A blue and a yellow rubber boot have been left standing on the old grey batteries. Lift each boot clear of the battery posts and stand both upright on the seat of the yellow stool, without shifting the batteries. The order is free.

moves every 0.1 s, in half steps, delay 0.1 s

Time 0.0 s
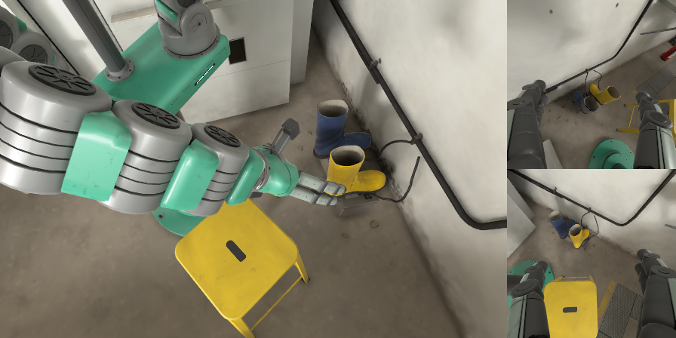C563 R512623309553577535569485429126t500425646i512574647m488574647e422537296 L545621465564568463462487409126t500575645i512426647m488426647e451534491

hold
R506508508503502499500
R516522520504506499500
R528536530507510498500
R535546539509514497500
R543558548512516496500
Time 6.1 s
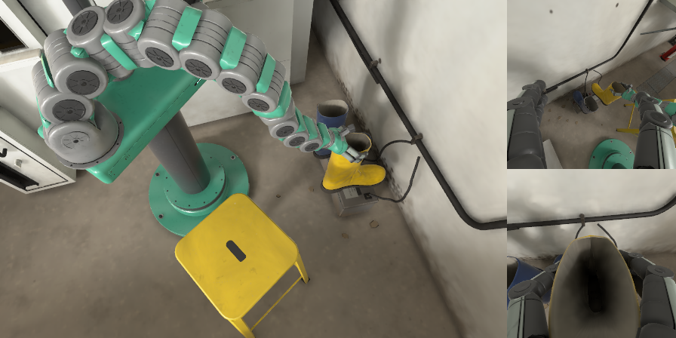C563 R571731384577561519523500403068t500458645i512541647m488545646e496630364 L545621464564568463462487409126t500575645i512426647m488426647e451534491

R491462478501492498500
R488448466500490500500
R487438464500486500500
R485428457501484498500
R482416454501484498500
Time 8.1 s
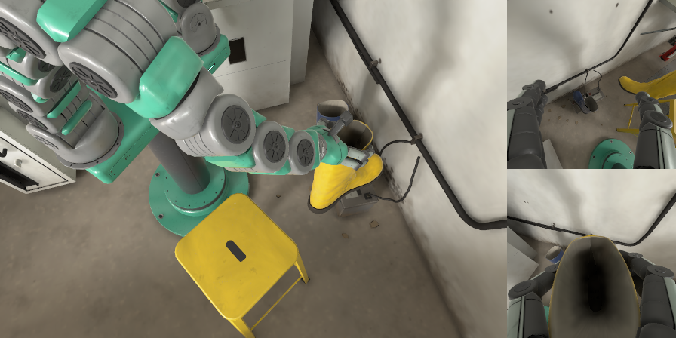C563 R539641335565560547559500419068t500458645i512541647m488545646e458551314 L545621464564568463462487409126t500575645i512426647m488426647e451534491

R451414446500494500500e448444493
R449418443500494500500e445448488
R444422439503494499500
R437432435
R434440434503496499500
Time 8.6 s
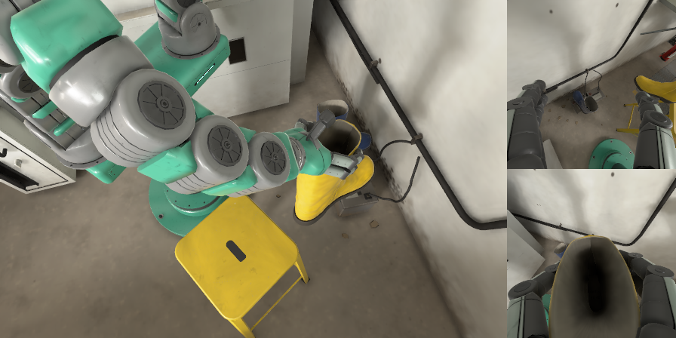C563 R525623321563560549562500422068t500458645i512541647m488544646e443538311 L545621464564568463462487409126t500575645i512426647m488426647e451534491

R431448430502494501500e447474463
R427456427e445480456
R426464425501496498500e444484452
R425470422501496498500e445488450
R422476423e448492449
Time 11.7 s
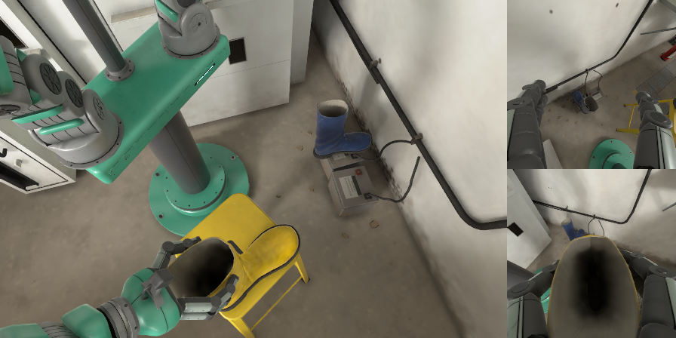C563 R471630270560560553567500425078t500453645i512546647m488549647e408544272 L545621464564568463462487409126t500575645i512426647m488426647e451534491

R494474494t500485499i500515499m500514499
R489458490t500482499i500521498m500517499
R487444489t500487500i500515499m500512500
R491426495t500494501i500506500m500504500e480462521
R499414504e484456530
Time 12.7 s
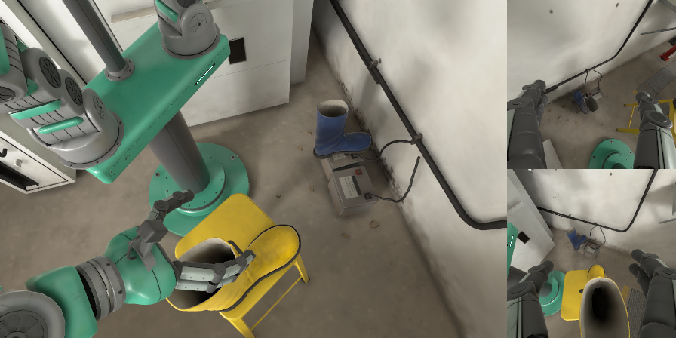C563 R480607284559561554567500426114t500434646i512565646m488565646e412529290 L545621464564568463462487409126t500575645i512426647m488426647e451534491

R563544578499498502500e550512540
R561548577
R559552577
R555554575
R556554573500502500500e540524524
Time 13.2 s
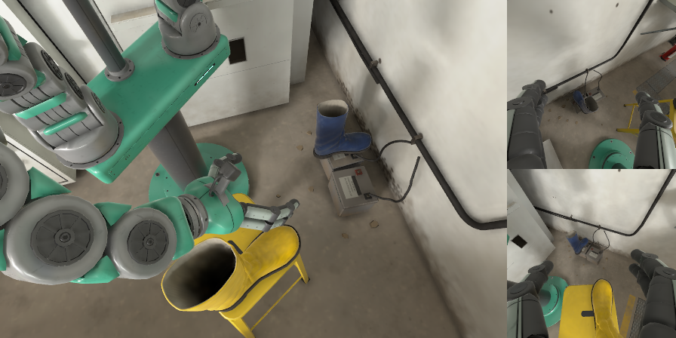C563 R497621305558561554568501427113t500434646i512564646m488565646e426534300 L545621464564568463462487409126t500575645i512426647m488426647e451534491

R553558575
R554560573500502500500
R552562570500504500500
R549562573500504500500e539538509
R549562573501504498500
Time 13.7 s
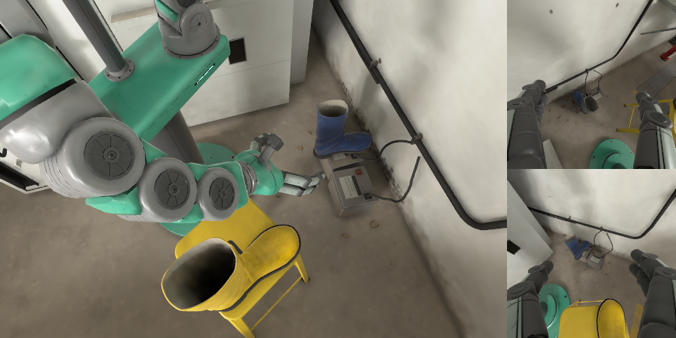C563 R511638325559560554567502425113t500434646i512564646m488565646e438544304 L545621464564568463462487409126t500575645i512426647m488426647e451534491

R550562572499504497500
R548564571498506499500
R547564573499506502500e540556499
R547564575500506500500
R547562575498506499500
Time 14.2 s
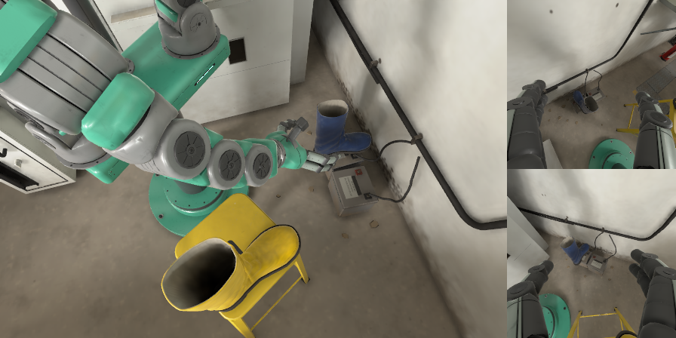C563 R526657347561560551563502422113t500434646i512564646m488565646e450559304 L545621464564568463462487409126t500575645i512426647m488426647e451534491

R545564574500508500500e545572511
R545564572498508499500e542578514
R544564572497508501500e540582520
R542566575499510502500e557564551
R543566573498510499500
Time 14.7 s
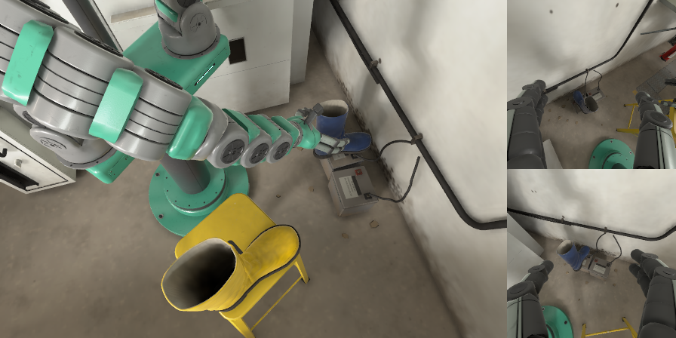C563 R537676368563561547558503418113t500434646i512564646m488565646e464579311 L545621464564568463462487409126t500575645i512426647m488426647e451534491

R544564572498512499500
R543566573498512499500
R543564573497512497500
R540564575497514497500
R538564576498514499500
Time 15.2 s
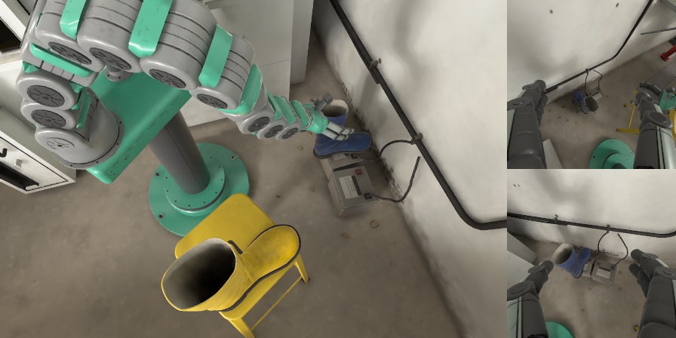C563 R546693387567563540550502414113t500434646i512564646m488565646e484591341 L545621464564568464462487409126t500575645i512426647m488426647e451534491

R539564578498514499500
R537564578499514497500
R535564579499516497500
R532568580498516499500
R534564581496516499500
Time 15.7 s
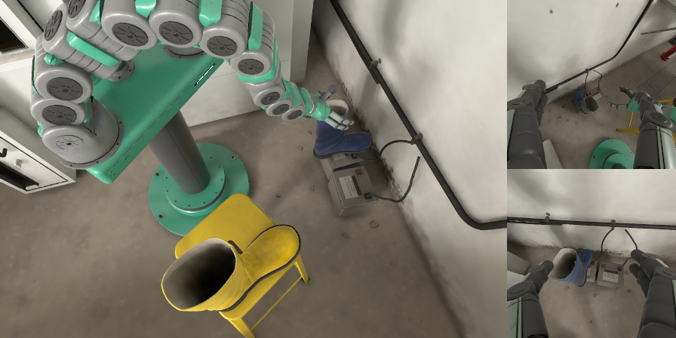C563 R555712409570564531539501408113t500434646i512564646m488565646e492607373 L545621464564568463462487409126t500575645i512426647m488426647e451534491

R530564582496516499500
R530562582498516499500
R525562578498514499500
R525552571499514497500
R520546561501512498500
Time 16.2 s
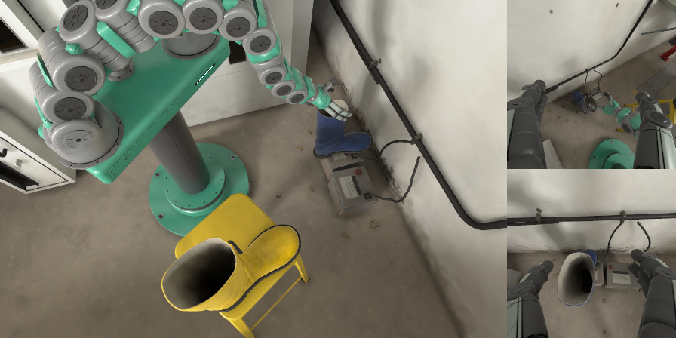C563 R562731432573566520526500403113t500434646i512564646m488565646e491624405 L545621464564568463462487409126t500575645i512426647m488426647e451534491

R518534548501510498500
R514526534500508500500
R511512518
R504500506
hold
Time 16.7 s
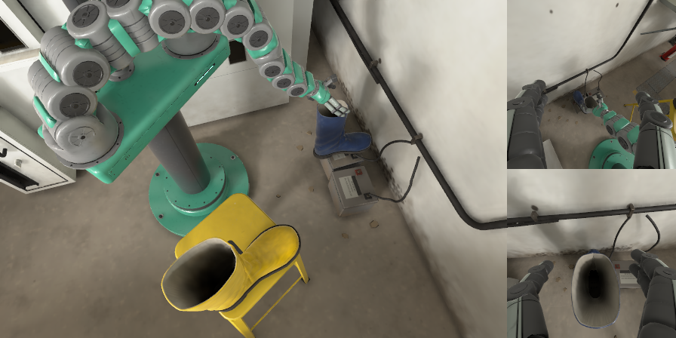C563 R564736438573566517522500402113t500434646i512564646m488565646e489632416 L545621464564568463462487409126t500575645i512426647m488426647e451534491

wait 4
R503500499
hold
hold
hold
R500516500501500498500t500501500i500499500m500499500
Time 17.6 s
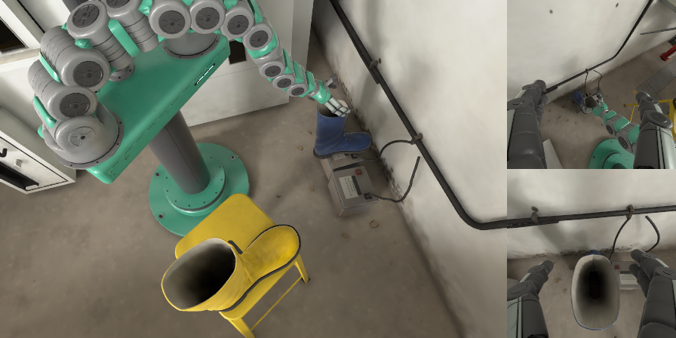C563 R564736438574566517522500402113t500434646i512564646m488565646e489632416 L545621464564568463462487409126t500575645i512426647m488426647e451534491

R503532499501498496500t500508501i500493501m500493501
R503544497502498494500t500502500i500498500m500498500
R501552496502498494500t500503499i500495500m500495500
R501550498502498494500t500501499i500496500m500496500
R501544498500498494500t500505500i500496500m500496500
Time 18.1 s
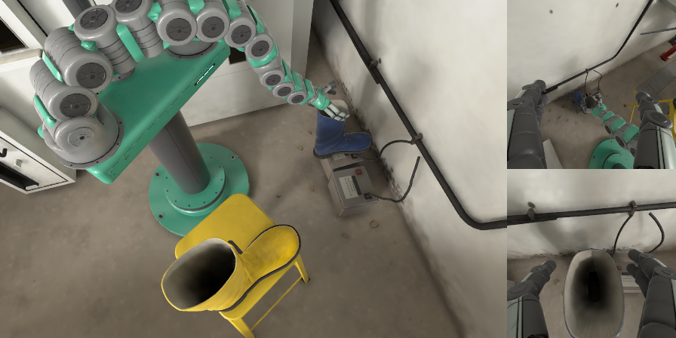C563 R565746437576562519524500403104t500438646i512559647m488559647e489645417 L545621464564568463462487409126t500575645i512426647m488426647e451534491

R499538497t500503500i500495500m500495500
R501528498501500496500t500503500
R502512501t500503500
Rt500503500
R500500500t500505500i500494500m500494500
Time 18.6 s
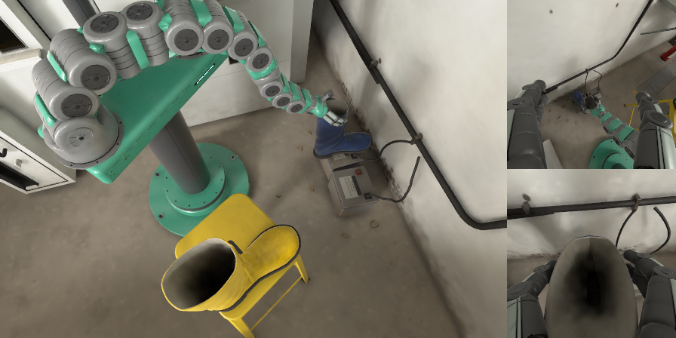C563 R565753437578560519524500403093t500444646i512554647m488554647e489652417 L545621464564568463462487409126t500575645i512426647m488426647e451534491

Rt500501500i500498500m500498500
Rt500505500i500494500m500494500
Rt500509500i500490500m500490500
Rt500510500i500488500m500488500
Rt500505500i500490500m500501500
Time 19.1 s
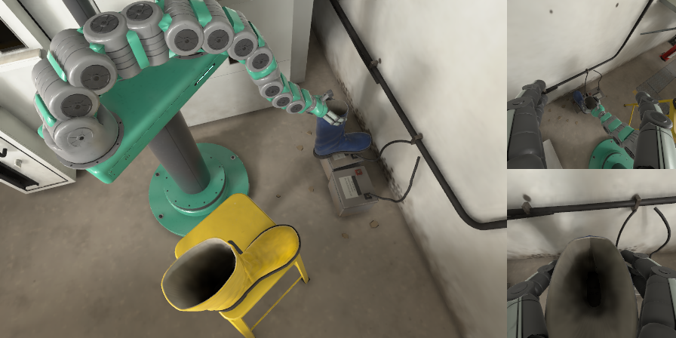C563 R565753437578560519524500403078t500451646i512545647m488547647e489652417 L545621464564568463462487409126t500575645i512426647m488426647e451534491

Rt500510500m500490500
Rt500524497i500485498m500479498
Rt500534494i500476496m500471496
R500494500
R500480500t500534492i500471494m500466493
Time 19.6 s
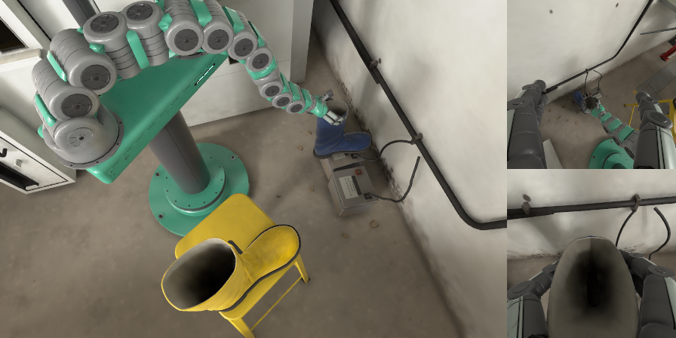C563 R565753437578560519524500403069t500457645i512541647m488545647e489652417 L545621464564568463462487409126t500575645i512426647m488426647e451534491

R502464501i500471494m500466493
R500452500
R500438500
R500430500
R501430503
